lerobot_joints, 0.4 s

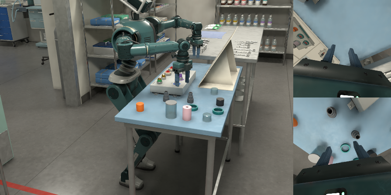R joints 100 67 -96 102 -85 92 -119, 445 -347 138, 0 1 -100, 43 90 0, 69. L joints 91 77 -89 124 -89 91 -88, 360 318 114, 0 -1 -100, -71 71 -1, 43. Torso joints 378. Base. Camera 886 -1916 728, -36 85 -38, 93 38 -3
{"right_j1.pos": 99.7, "right_j2.pos": 66.5, "right_j3.pos": -96.2, "right_j4.pos": 102.1, "right_j5.pos": -85.2, "right_j6.pos": 91.8, "right_j7.pos": -119.0, "right_grip.pos": 63, "left_j1.pos": 91.1, "left_j2.pos": 76.6, "left_j3.pos": -89.2, "left_j4.pos": 123.8, "left_j5.pos": -88.6, "left_j6.pos": 90.9, "left_j7.pos": -88.0, "left_grip.pos": 39, "t1.pos": 377.6, "forward.pos": 0.0, "left.pos": 0.0, "turn_left.pos": 0.0}

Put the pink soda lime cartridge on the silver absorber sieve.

{"right_j1.pos": 97.9, "right_j2.pos": 65.1, "right_j3.pos": -97.5, "right_j4.pos": 79.6, "right_j5.pos": -86.8, "right_j6.pos": 90.4, "right_j7.pos": -126.6, "right_grip.pos": 63, "left_j1.pos": 91.0, "left_j2.pos": 76.6, "left_j3.pos": -89.3, "left_j4.pos": 123.8, "left_j5.pos": -88.7, "left_j6.pos": 90.8, "left_j7.pos": -88.0, "left_grip.pos": 39, "t1.pos": 378.6, "forward.pos": 0.0, "left.pos": 0.0, "turn_left.pos": 0.0}
